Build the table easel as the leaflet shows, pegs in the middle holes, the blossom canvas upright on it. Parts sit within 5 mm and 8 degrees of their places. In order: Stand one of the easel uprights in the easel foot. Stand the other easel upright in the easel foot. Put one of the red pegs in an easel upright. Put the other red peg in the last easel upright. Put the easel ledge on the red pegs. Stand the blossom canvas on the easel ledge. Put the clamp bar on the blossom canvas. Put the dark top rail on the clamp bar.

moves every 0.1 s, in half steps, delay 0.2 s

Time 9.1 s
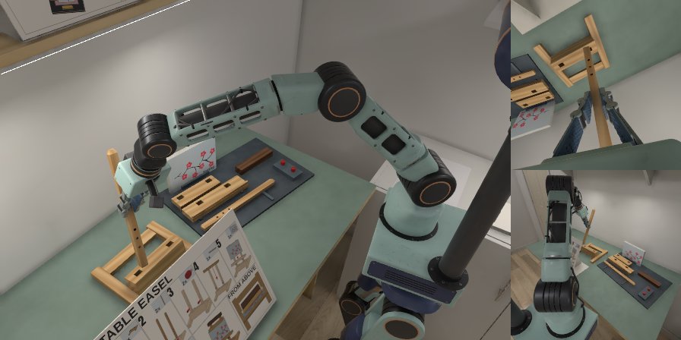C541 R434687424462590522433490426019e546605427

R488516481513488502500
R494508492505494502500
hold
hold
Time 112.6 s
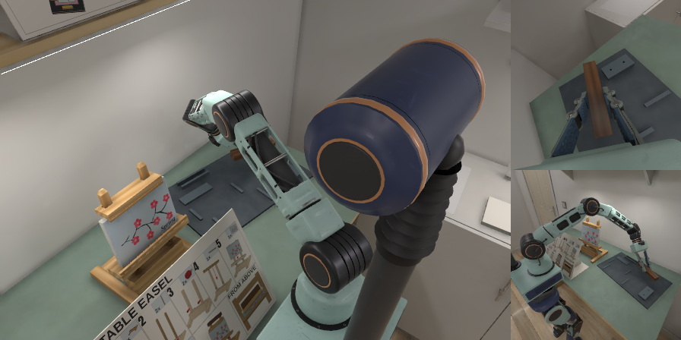C541 R506726537559573536544508411031e498631443

R471466444508554507500
R471472437508554507500
R468478433508554507500
R466486427508554507500
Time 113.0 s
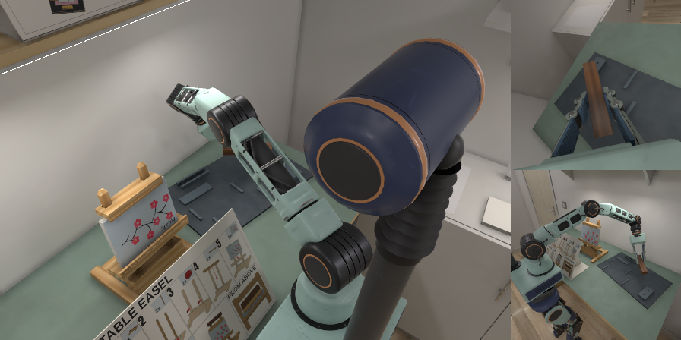C541 R500717526565574516505516401031e496635442

R464490422505556506500
R463490417505556506500
R465490416503556508500
R468486416502556506500
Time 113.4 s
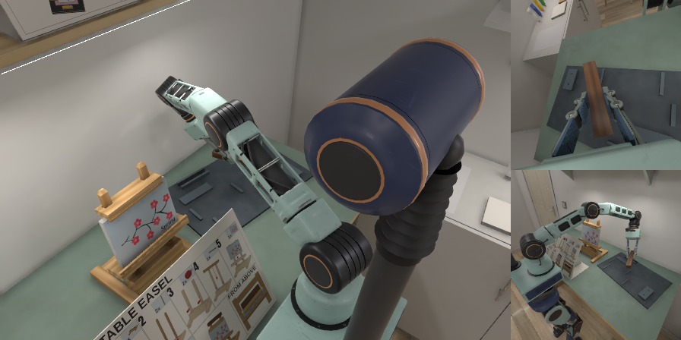C541 R492714508563578491461522411031e494637442

R469480418502556506500
R470472419501556504500
R471464421499556506500
R474456424497556505500
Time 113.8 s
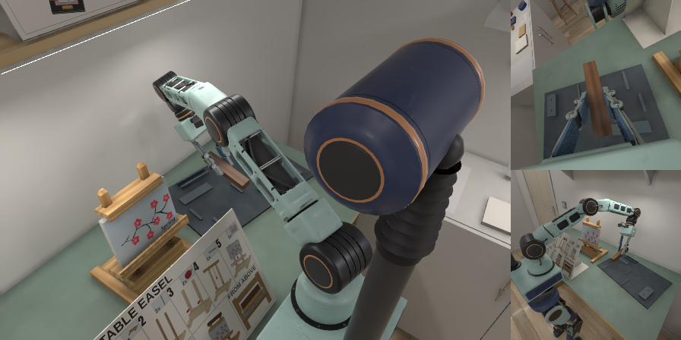C541 R485710492553580472431521431031e494633440

R476448427497554505500
R476438430495554504500
R471430431494556502500
R467426435492556503500
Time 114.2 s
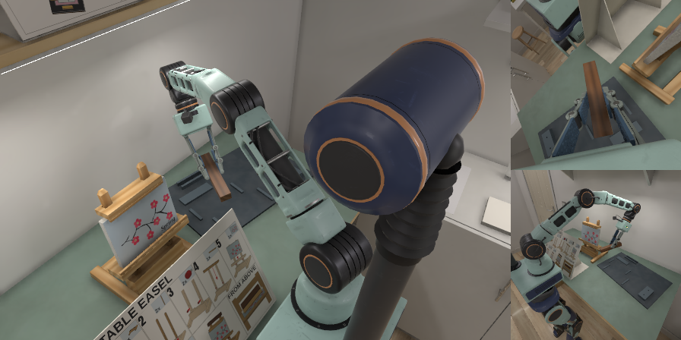C541 R479700476535582454409518463031e498621436

R464422434491556502500
R458420434490556500500
R450420433488556501500
R444420432487554500500
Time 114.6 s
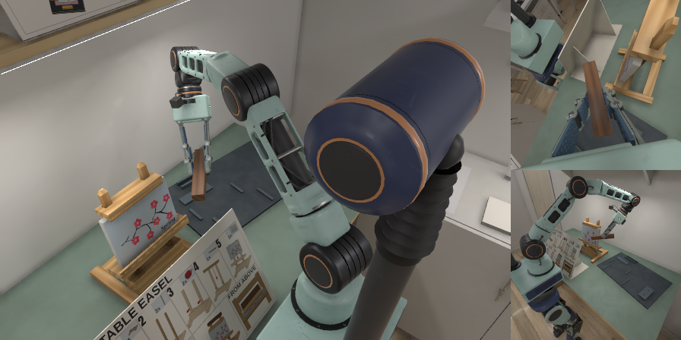C541 R472684462511579440401516502031e505608430

R441422432488552497500
R444430438488548497500
R451442447490542497500
R463458463493530498500
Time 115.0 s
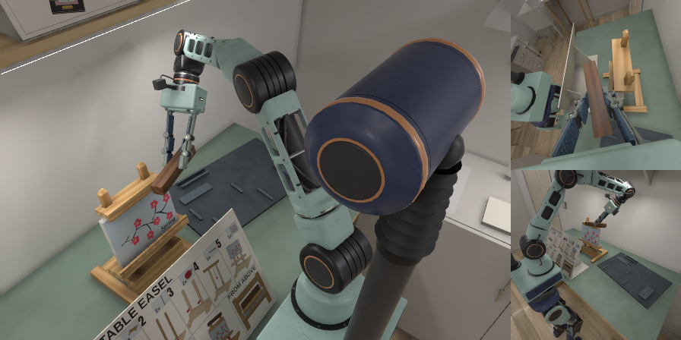C541 R458665446485574434411519542031e512595417

R477474477494518499500
R487488490496510501500
hold
R500500500
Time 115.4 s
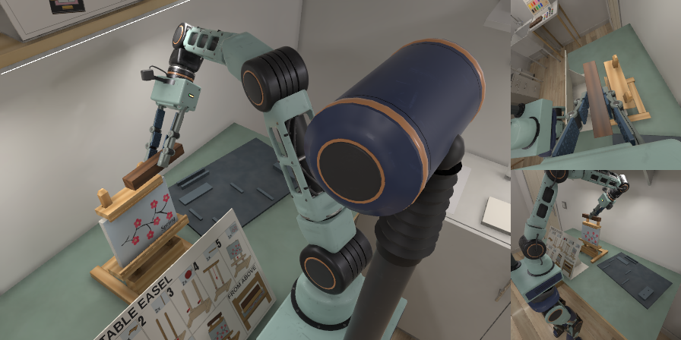C541 R452659440475572435419522555031e515591412

hold
hold
R490500500
R478504502
R463508501
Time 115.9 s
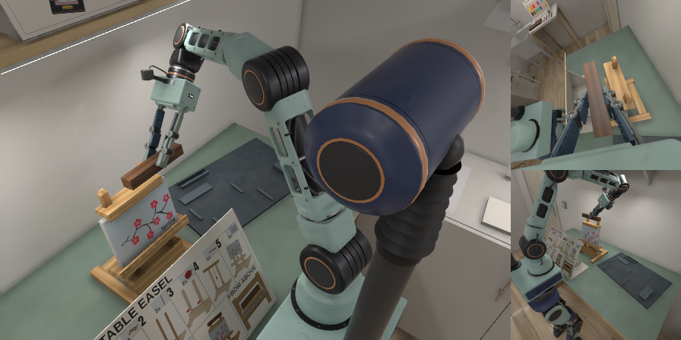C541 R452659440475571435420522555031e515591411

R450510501
R440512501
R437512501500500500500
R444512500
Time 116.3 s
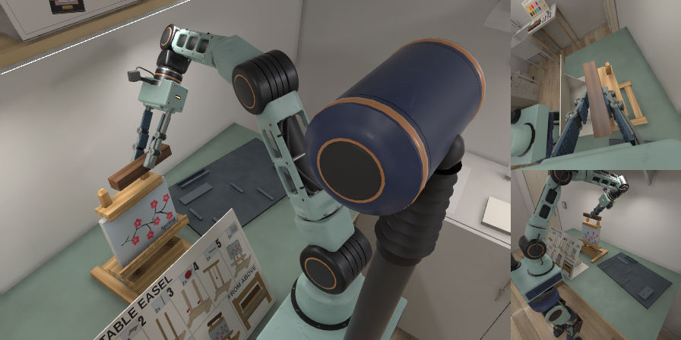C541 R443661440475572435419522555031e511594414

R456512502500502500500
R470510501
R484506500
R494504499500500500500
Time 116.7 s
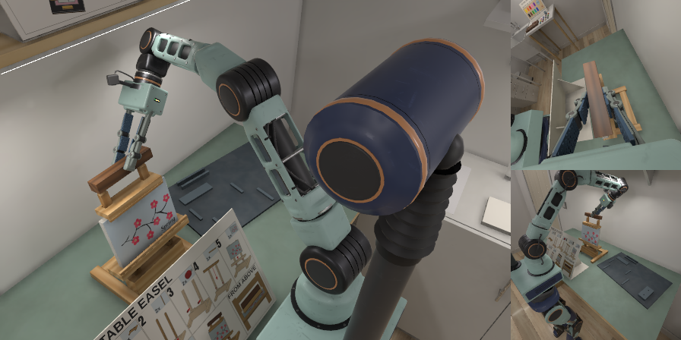C541 R432663441476572435420523555031e504600417

R500500500
hold
hold
hold
R502502499
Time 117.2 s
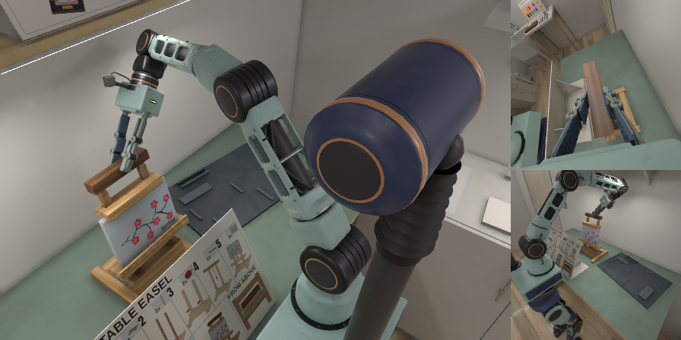C541 R431664440475572435420523555031e503601418

R502506499
R502508499
R502510499
R502510499
